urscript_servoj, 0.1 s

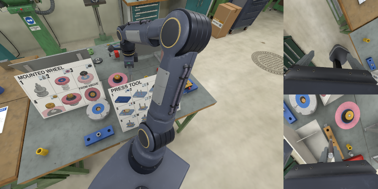R joints 22 9 -1 96 -19 68 -57, 386 -419 254, 0 0 -100, 64 -76 0, 18. L joints 10 6 -22 84 -15 80 -6, 359 479 327, 0 0 -100, 42 -91 0, 110. Torso joints 586. Base. Head -52 55. Camera 17 -57 739, 36 -45 -82, -78 -62 0
servoj([0.3927, 0.1537, -0.0160, 1.6780, -0.3398, 1.1893, -0.9996]) # right
rq_move(214) # right
servoj([0.1747, 0.0971, -0.3844, 1.4606, -0.2619, 1.4047, -0.0970]) # left
rq_move(0) # left
set_torso([0.586])
set_base([0.000, 0.000, 0.0000])
set_head([-0.9022, 0.9541])

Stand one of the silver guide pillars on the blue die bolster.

servoj([0.4373, 0.1073, -0.0430, 1.5821, -0.3137, 1.3019, -1.1094]) # right
rq_move(255) # right
set_base([0.000, 0.000, 0.0004])
